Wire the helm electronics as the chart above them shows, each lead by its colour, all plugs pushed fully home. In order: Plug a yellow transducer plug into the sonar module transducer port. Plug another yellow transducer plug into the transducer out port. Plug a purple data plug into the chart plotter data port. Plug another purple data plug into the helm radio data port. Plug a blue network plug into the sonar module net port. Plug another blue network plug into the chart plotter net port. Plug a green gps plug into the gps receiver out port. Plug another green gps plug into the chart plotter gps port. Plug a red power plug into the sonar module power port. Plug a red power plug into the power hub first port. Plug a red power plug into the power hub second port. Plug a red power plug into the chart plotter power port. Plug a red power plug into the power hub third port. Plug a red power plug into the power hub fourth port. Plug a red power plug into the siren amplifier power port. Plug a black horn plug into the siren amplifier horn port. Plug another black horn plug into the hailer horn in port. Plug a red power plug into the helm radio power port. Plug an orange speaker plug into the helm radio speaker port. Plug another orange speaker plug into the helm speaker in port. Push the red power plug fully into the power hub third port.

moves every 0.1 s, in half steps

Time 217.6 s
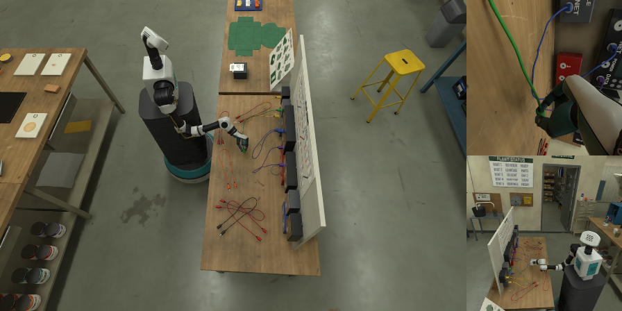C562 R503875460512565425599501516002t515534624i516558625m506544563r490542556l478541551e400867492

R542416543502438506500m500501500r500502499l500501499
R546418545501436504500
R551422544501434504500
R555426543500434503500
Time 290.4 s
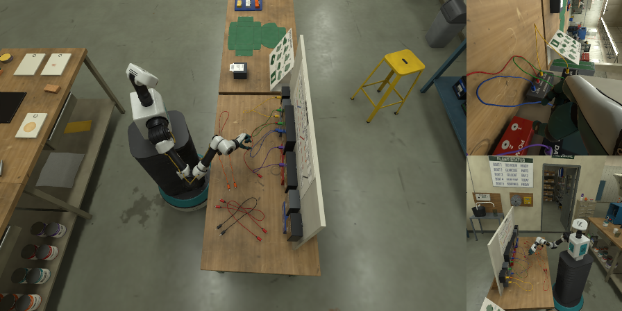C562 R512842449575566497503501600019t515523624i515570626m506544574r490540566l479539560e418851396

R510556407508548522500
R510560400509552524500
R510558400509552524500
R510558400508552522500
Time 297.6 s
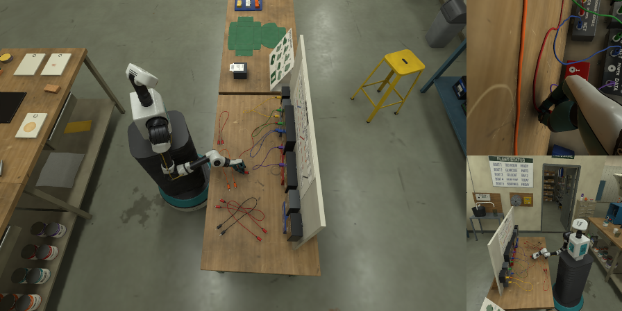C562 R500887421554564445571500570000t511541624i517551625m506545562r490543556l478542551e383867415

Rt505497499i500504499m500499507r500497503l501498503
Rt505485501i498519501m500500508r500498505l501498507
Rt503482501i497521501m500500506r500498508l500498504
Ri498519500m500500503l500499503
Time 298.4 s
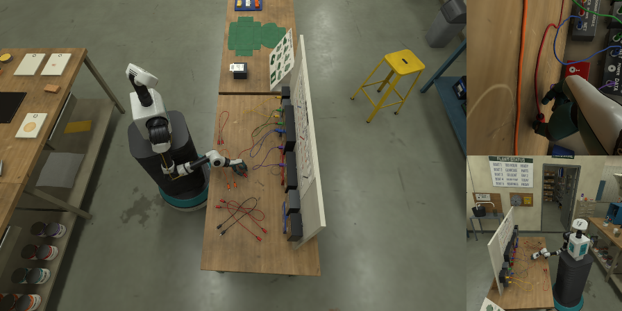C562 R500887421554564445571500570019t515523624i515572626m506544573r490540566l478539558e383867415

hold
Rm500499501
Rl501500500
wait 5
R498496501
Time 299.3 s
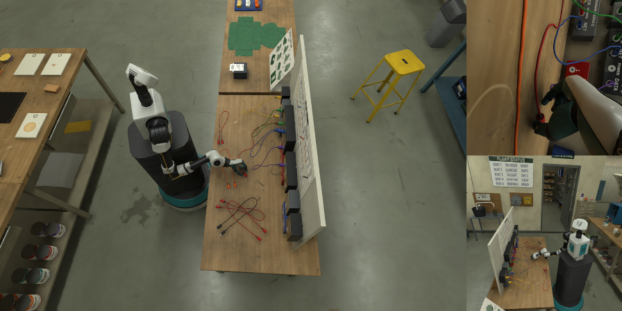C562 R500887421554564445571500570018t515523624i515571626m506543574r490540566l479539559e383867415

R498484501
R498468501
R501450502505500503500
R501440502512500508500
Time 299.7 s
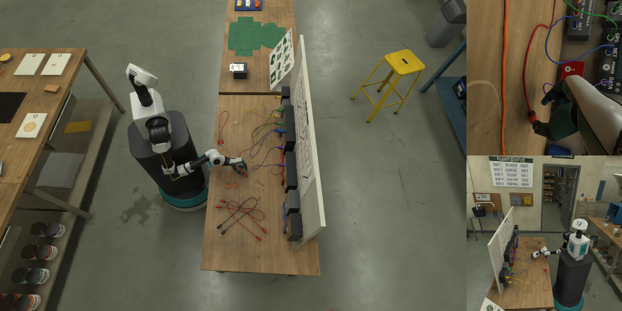C562 R500880421553566447571500570018t515523624i515571626m506543574r490540566l479539559e384866413

R503432500523500520500
R500430500532500531500
R500438500531500532500
R498452501521500527500
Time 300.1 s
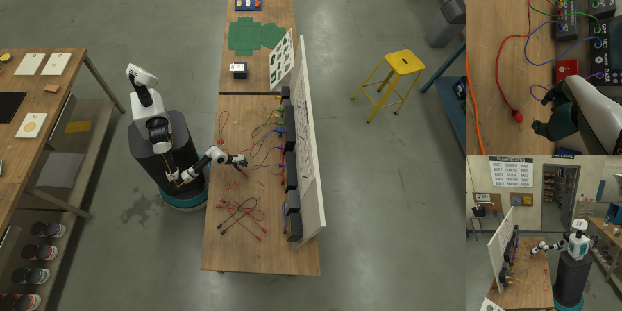C562 R500869422539584461571499570018t515523624i515571626m506543574r490540566l479539559e396858396

R498472504513502516500
hold
hold
hold
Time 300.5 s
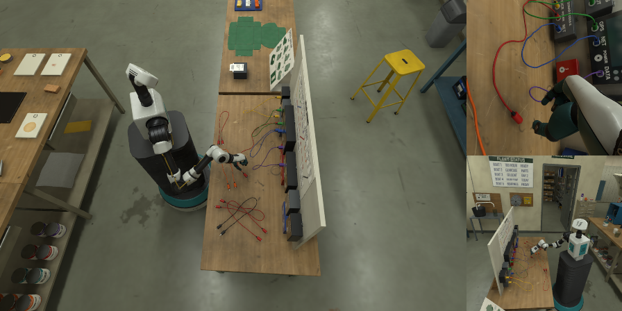C562 R500867422535587464572500570018t515523624i515571626m506543574r490540566l479539559e401854391

hold
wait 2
R501498502
R503498503
hold
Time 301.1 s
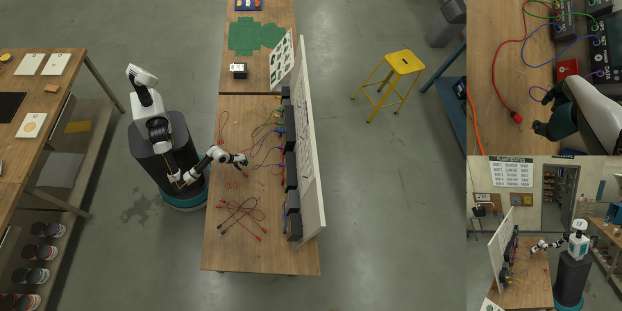C562 R500867422535587464572500570018t515523624i515571626m506543574r490540566l479539559e401854391

hold
hold
R503514497490502490500
R505532493479506481500
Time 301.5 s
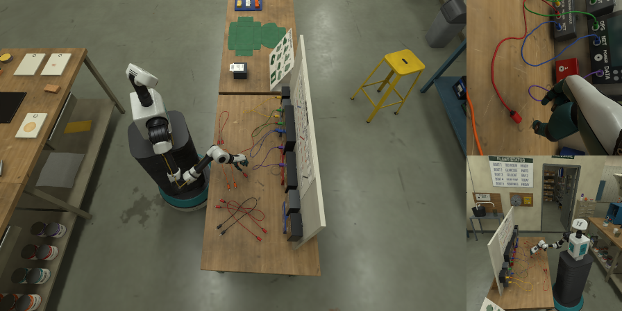C562 R501869421538584460572500569018t515523624i515571626m506543574r490540566l479539559e400856393

R505548491472510474500
R507550489467512472500
R505548491471510477500
R503542495479506483500
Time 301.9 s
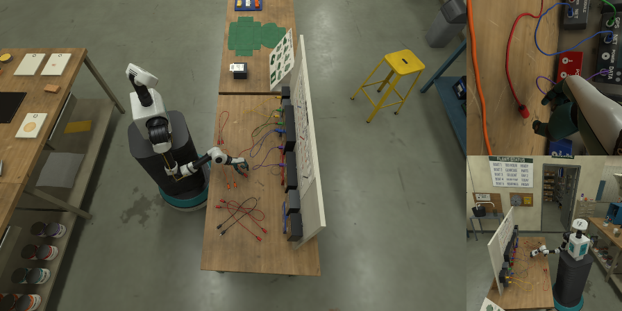C562 R502878418547568443577500564018t515523624i515571626m506543574r490540566l479539559e390865411

R500534497490502490500
R500530500
R498524501
R500522503
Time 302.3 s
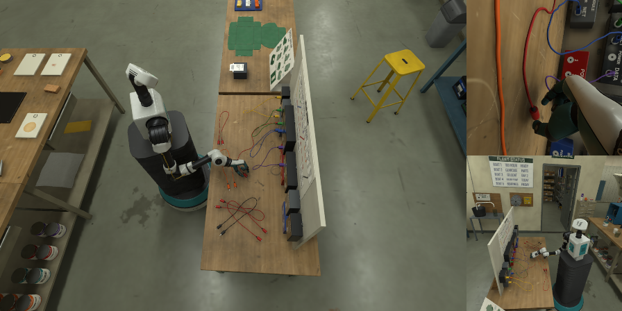C562 R503884418548565441577500563018t515523624i515571626m506543574r490540566l479539559e387867415

R498518501
R498512501
hold
R500500503
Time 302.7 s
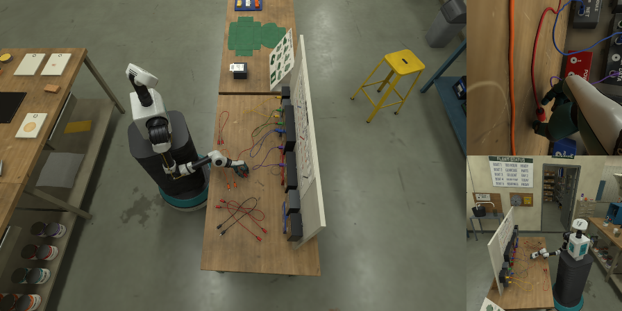C562 R503887418548565441577500563018t515523624i515571626m506543574r490540566l479539559e386867415

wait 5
R498496501
hold
hold
hold
Rt500505500i500494500
hold
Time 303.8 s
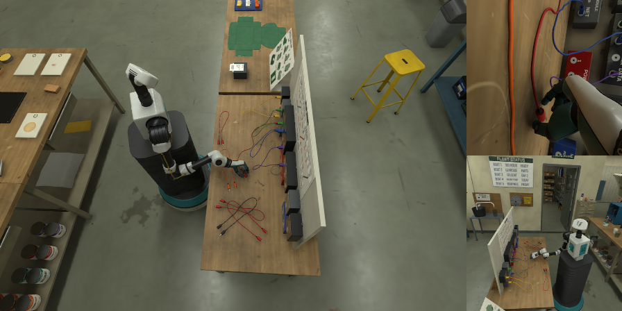C562 R503887418548565441577500563017t515524624i515570626m506543574r490540566l479539559e386867415

Rt500505500i500494500
Rt500505500i500493500
Rt500504500i501494500
Rt500504500i501493500
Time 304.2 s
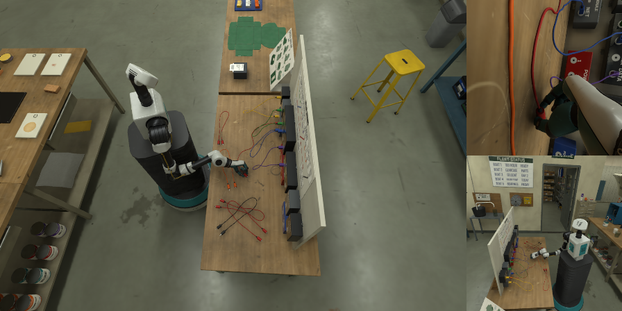C562 R503887418548565441577500563008t515530625i515563626m506543574r490540566l479539559e386867415

Rt500505500i501493500
Rt500507498i501491497
Rt502521492i503479490m500500497r500501498l500500498
Rt504533484i506468482r500500497
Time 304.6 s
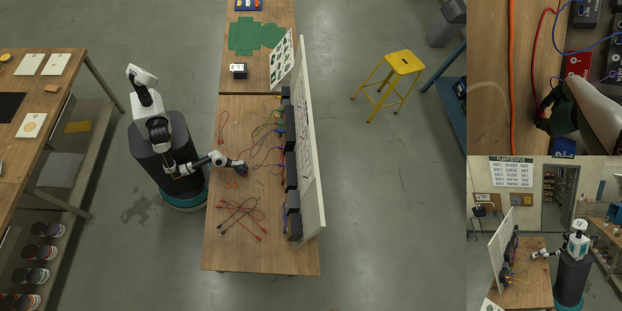C562 R503887418548565441577500563004t515531625i516558626m506543574r490540566l479539559e386867415

Rt505536483i507467482m500500497l501500497
R498496501i507467482m500500497r500500497
Rm500500497r500500497l501501498
Rm500500497r500500497l500500498
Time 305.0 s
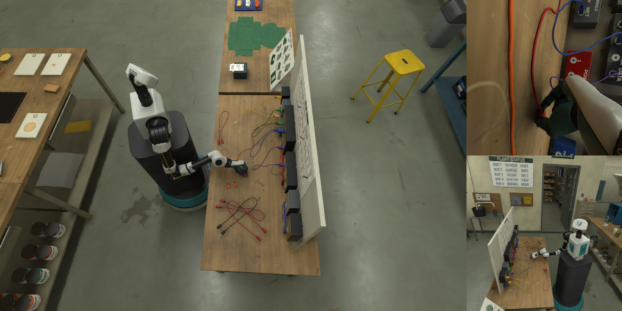C562 R502887418548565441577500563002t515533624i516558625m507544570r490540562l479539556e386867415

Rm500500497r500500497l500500498
R498494501
R498482501m500500497r500501497l500501498
R501466504
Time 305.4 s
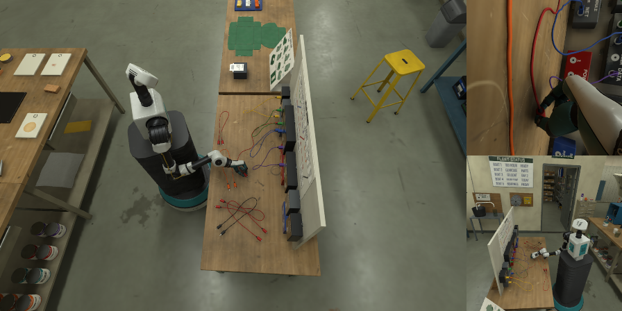C562 R502886418548565441577500563002t515533624i516558625m507544567r490540559l479540554e386867415

R510446512499492498500m500500497l500501498
R519434523499482498500
R535422541500468497500m500501498r499501499l500501499
R549418558500456497500
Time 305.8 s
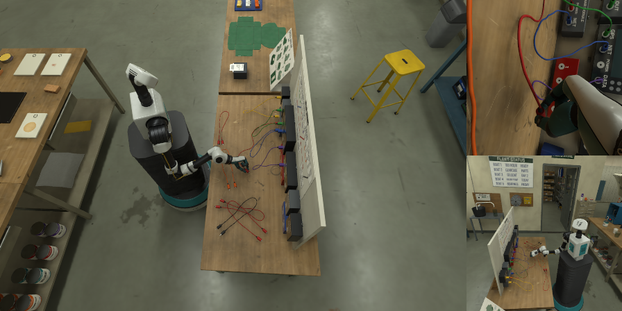C562 R506874422555564447570500572003t515533624i516558625m507544563r490541557l478541552e391866413

R563422570497446497500
R573440575497440497500r500502499l500500499
R586472575499440498500
R593500571500442500500
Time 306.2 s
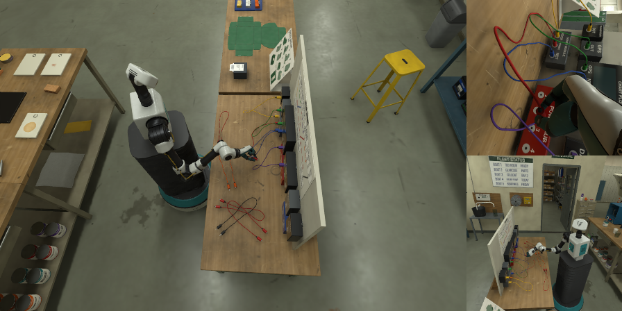C562 R521863437573562470538500593003t515533624i516558625m507545563r490543556l478542551e409862413

R598528565501450502500
R598544555501458502500
R589548541501468502500
R577540528500478500500
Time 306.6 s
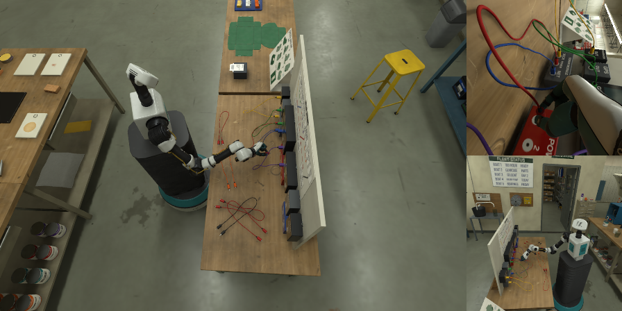C562 R541870449577563493509501600003t515533624i516558625m507545563r490543556l478542551e427856420

R560530514t504535483i507465481
R547520504500496500500
R532512498
R520506499
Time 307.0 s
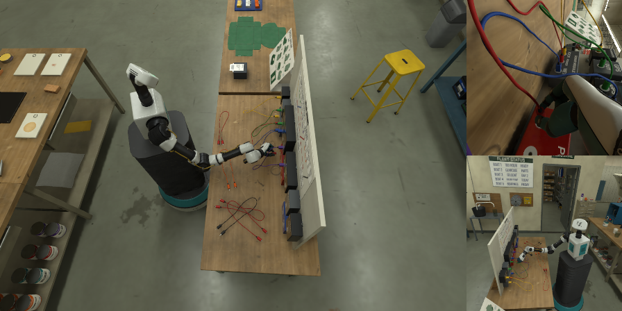C562 R552875450578563497504501600003t515533624i516558626m507545563r490543556l478542551e437851425

R508502501
hold
hold
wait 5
R498496501500502500500
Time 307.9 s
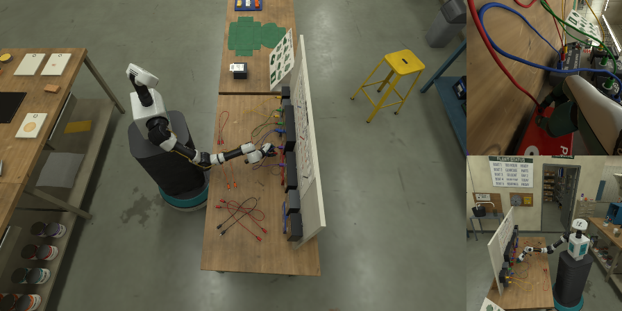C562 R553876450578563496504501600003t514533624i516558626m507545563r490543556l478542551e438850425

R504496502500508500500
R508496504503512500500
R508494504
R506494501
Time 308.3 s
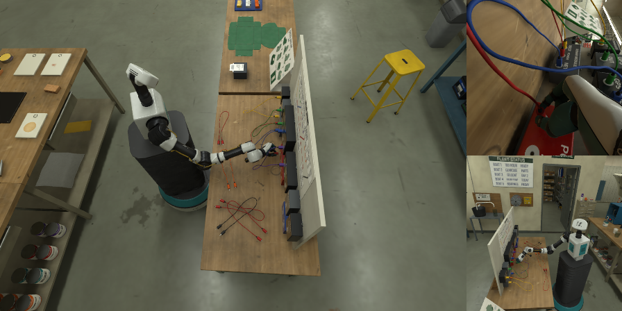C562 R554876451577563493509499600003t514533624i516558626m507545563r490543556l478542551e438850427

R504496499
R504496499
R506496501499500498500
R507494502
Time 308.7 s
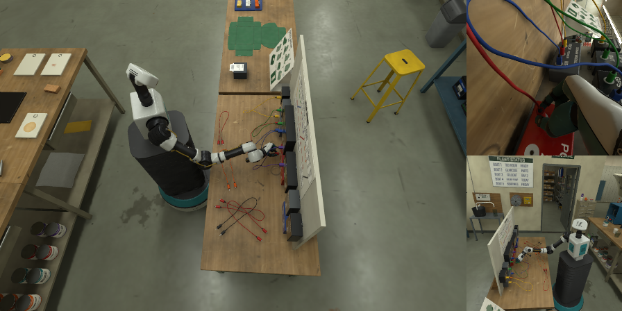C562 R556876450577563493510499600003t514533624i516558626m507545563r490543556l478542551e439849428

R508496501
R508494501
R510496500
R498498501500500500500
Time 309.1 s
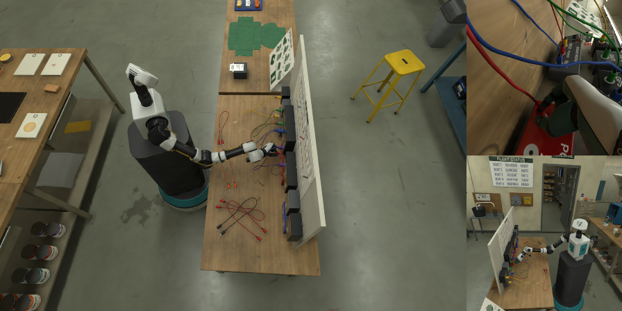C562 R557876450577563493510500600003t515533624i516558626m507545563r490543556l478542551e440848428

R497496500
hold
hold
hold
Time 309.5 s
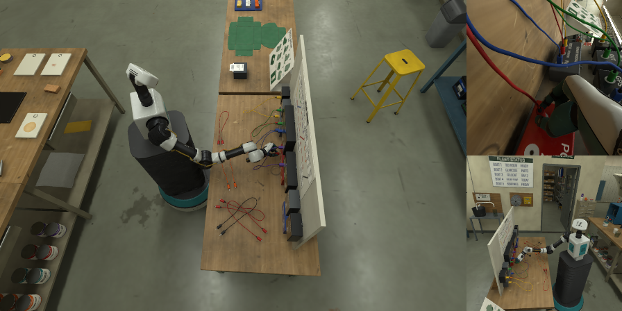C562 R556876450577563493510500600003t515533624i516558626m507545563r490543556l478542551e440849428

R498496501
hold
R501494502498500501500
R504492499498498504500
R507492499
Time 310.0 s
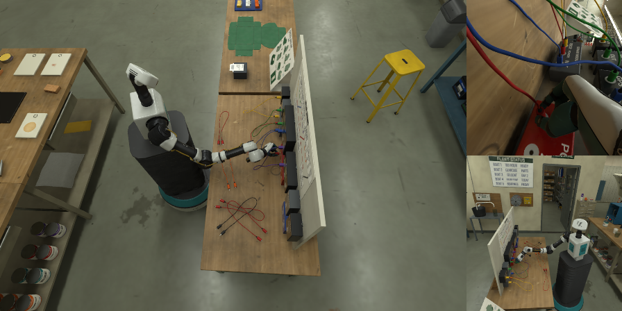C562 R556876450576565493509500600003t515533624i516558626m507545563r490543556l478542551e441848428

R509492498
R512494498
R515494496
R517494496
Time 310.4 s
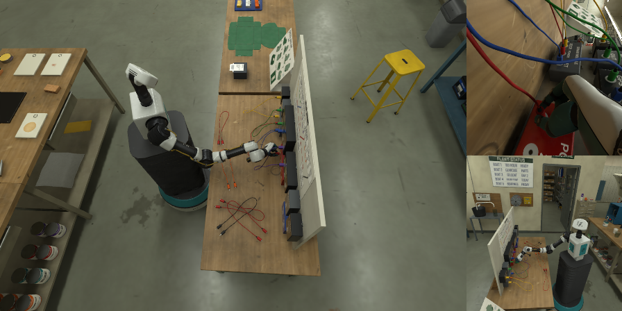C562 R557876450575565493509500600003t516533624i516558626m507545563r490543556l478542551e442847429

R517494496
R520494497
R519496495
R519494495
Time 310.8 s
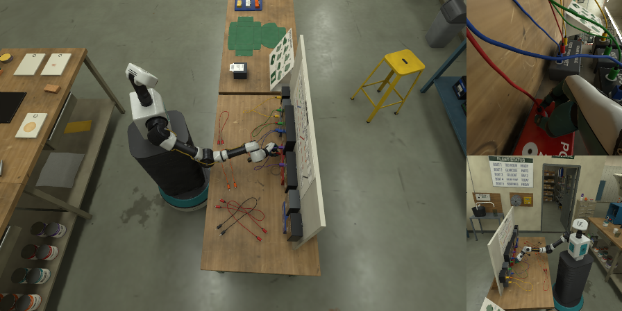C562 R558876450575566494508500600003t516534624i517558626m507545563r490543556l478542551e443845429

R522494495499502498500
R523494494
R526494494
R504502502500500500500
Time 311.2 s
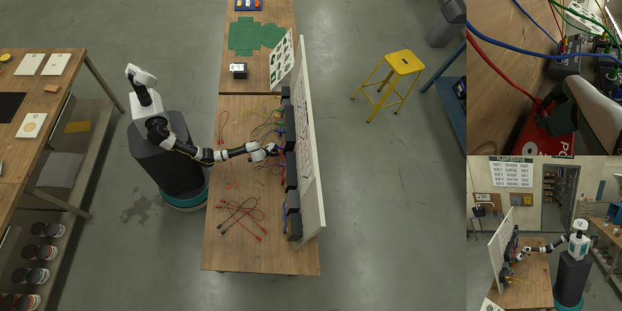C562 R559876450575566493509500600003t517534624i517558626m507545563r490543556l478542551e445844429

hold
R504502502
hold
hold
hold
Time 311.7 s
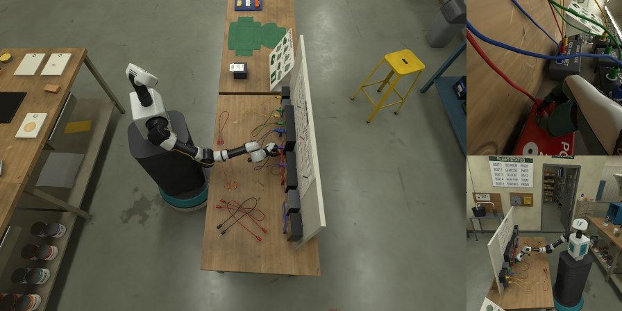C562 R558876450575566494508500600003t516534624i516558626m507545563r490543556l478542551e444845429

R500498503
hold
Rt504535483i507464480
hold
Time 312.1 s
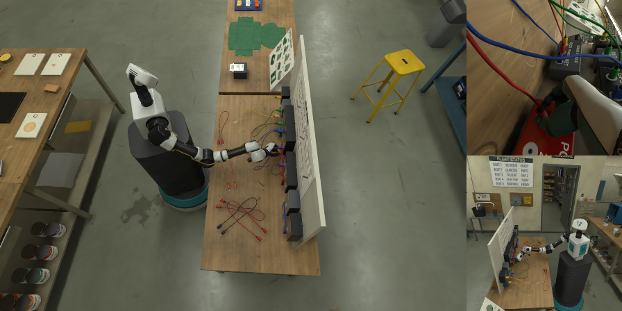C562 R558876450575566493509500600003t516534624i516558626m507545563r490543556l478542551e443846429

R498496501
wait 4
R498496501
hold
hold
hold
Rt502519493i503480492
R504498502t500499500i500499500
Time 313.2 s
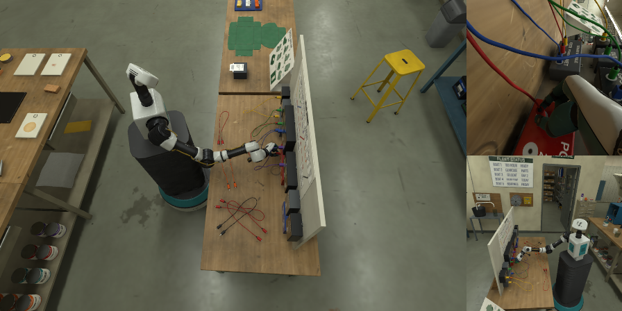C562 R558876450575566493508500600003t516534624i516559626m507545563r490543556l478542551e443846429

R506500501t500498500i500502500
Rt500496500i500504500
Rt500491500i500511499m500500502r500499502l500499501
Rt499489500i499512499m500497504r500500504l501498505
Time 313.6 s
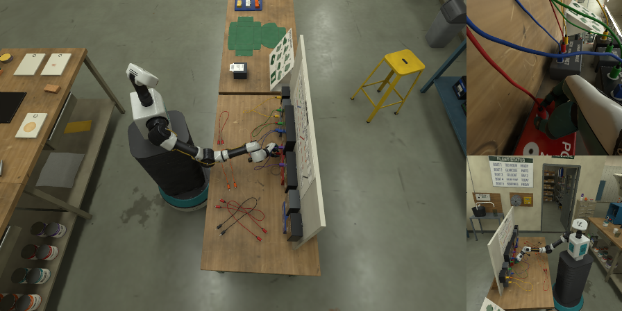C562 R559876450575566493509500600010t516528624i516563626m507545563r490543556l478541551e444845429

R497494503t499494500i499508499m500499507r500499504l500499504
Ri500502500m500500506r500498506l501498504
Rt500501500m500500506r500498505l501499504
Rm499500505r500500503l501499504
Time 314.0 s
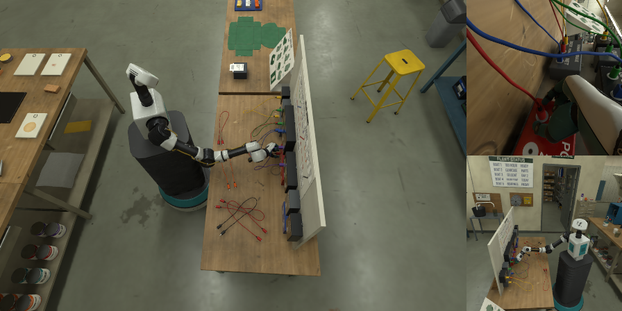C562 R559876450575566493509500600020t515522624i515571625m507543570r490541562l478539555e444845429

Ri500499500r500500502l500501503
Rr500500502l500500501
Rl500500501
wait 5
R491486502
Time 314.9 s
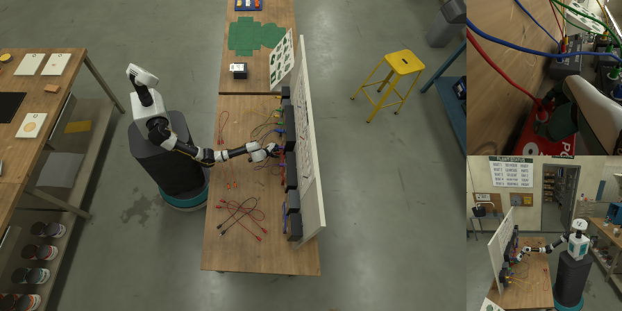C562 R559876450575566493509500600019t515523624i515571625m506543574r490541566l479539559e444845429

R483472501
R468458502500504503500
R455450505501512507500
R436446510502526512500
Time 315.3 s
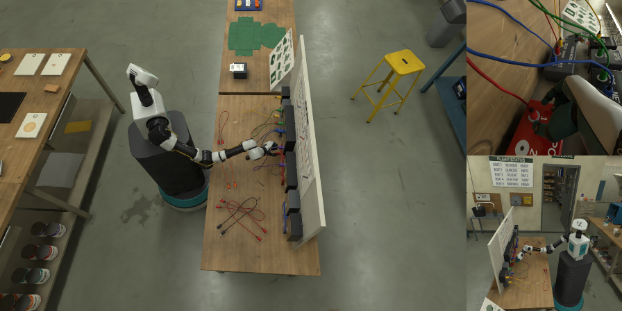C562 R554870450573568491512500599019t515523624i515571625m506543574r490541566l479539559e440848428

R416448511503542520500
R407452505506556523500
R407456495506566523500
R415468484506568523500
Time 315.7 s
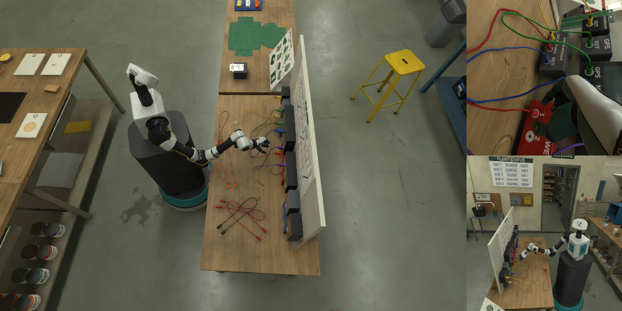C562 R539862450559576474539500592019t515523624i515571625m506543574r490541566l479539559e431856435

R426478475505568522500
R438488468503570520500
R447494463502570519500
R455500459499570518500
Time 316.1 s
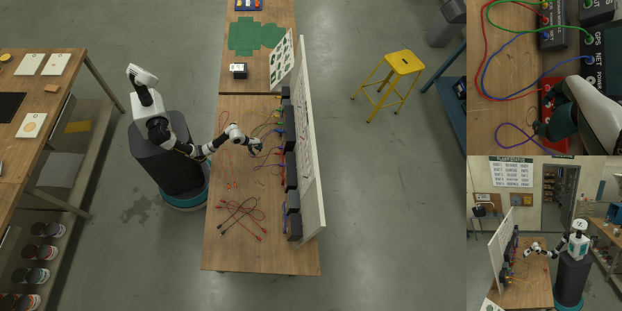C562 R522859443527585455580506560019t515523624i515571625m506543574r490541566l479539560e427858444

R462504459499568518500
R470506465497560515500
R479504473496546511500
R486502486498530507500
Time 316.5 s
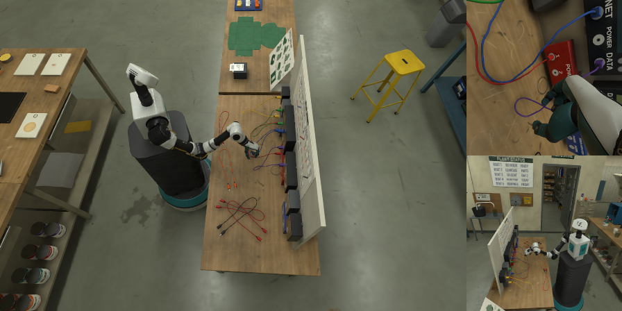C562 R515860435499586449596515523019t515523624i515571625m506543574r490541566l479539559e429857447

hold
R497498500
hold
hold
B499500501
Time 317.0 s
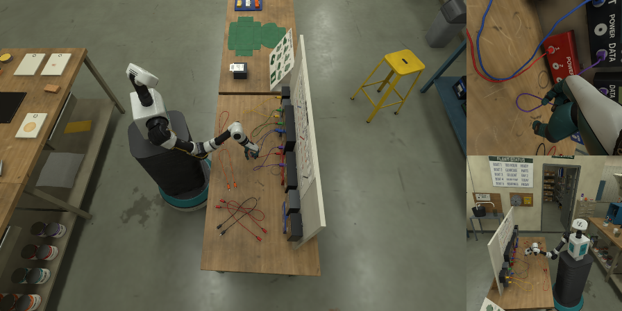C562 R514861434494586449597517518019t515523624i515571625m506543574r490541566l479539559e429856448

B494501508
R496496501 B484504520
B472507536
B461509550
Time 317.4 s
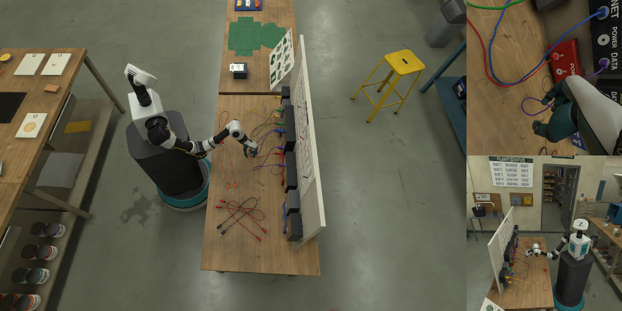C562 R511861442497586449596517523019t515523624i515571625m506543574r490541566l479539560e424857451

B452510561
B445511570
B440511576
B439511578
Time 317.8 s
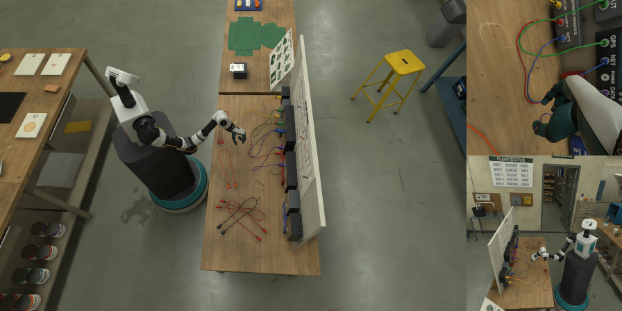C562 R493860467507586449590517540019t515523624i515571625m506543574r490541566l479539559e407857459

B440511577
B444511572
B449510565
B458509554
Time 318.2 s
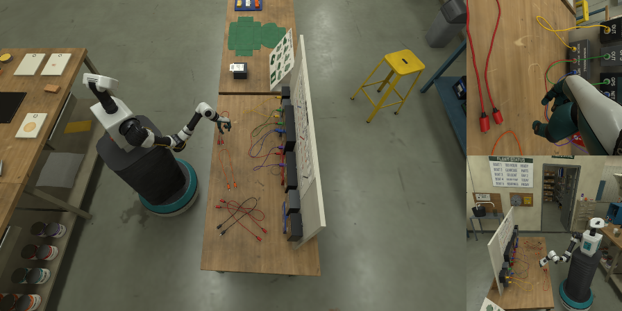C562 R469860490517586452580517558019t515523624i515571625m506543574r490541566l479539559e387856465

B468507541
B480505526
hold
hold
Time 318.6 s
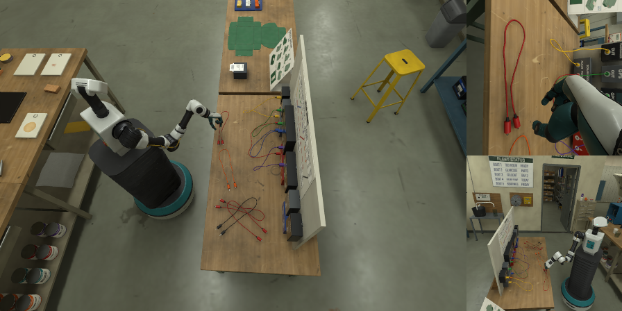C562 R458860497521586453575516565019t515523624i515571625m506543574r490541566l479539559e379856466

hold
hold
hold
hold
